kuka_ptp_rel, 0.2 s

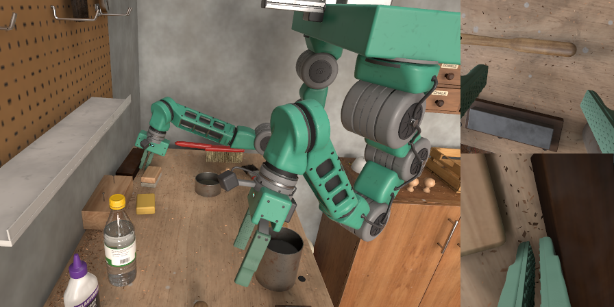R joints 2 -1 39 69 152 107 -126, 575 -234 5, 32 10 -94, 95 -2 32, 8. L joints 33 -47 61 124 105 165 -113, 268 411 196, 29 19 -94, -5 -98 -21, 104. Torso joints 321. Base. Camera 340 841 591, -7 -91 -42, -100 4 9

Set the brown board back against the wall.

R: PTP_REL {A1 -0.02, A2 3.13, A3 -1.10, A4 -2.74, A5 0.48, A6 -1.00, A7 0.42}
R: GRIP(9.1)
